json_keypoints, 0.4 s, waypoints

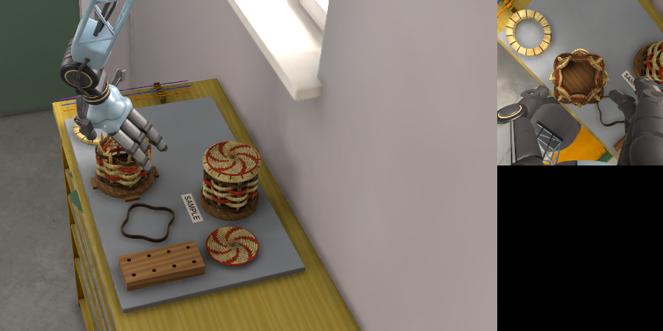R 556 131 151, 27 18 -95, 61 -79 2, 112, tips 0 -71 176, 30 102 173, 0 65 178, -30 99 174. Base. Camera 119 -1235 1315, 38 66 -65, 89 -45 7
{"arm": {"points": [523.8, 109.3, 264.4, 515.8, 183.1, 149.2, 596.3, 78.0, 152.3], "thumb": [0.0, -70.6, 176.2], "index": [30.3, 101.9, 173.4], "middle": [0.0, 65.1, 177.9], "ring": [-30.3, 98.9, 174.2]}, "base": [0.0, 0.0, 0.000]}

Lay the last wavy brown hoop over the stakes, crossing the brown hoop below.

{"arm": {"points": [524.2, 109.7, 277.5, 513.2, 187.2, 162.1, 599.4, 74.8, 165.5], "thumb": [0.0, -74.7, 176.1], "index": [30.3, 123.6, 157.7], "middle": [0.0, 70.3, 177.8], "ring": [-30.3, 123.9, 157.9]}}
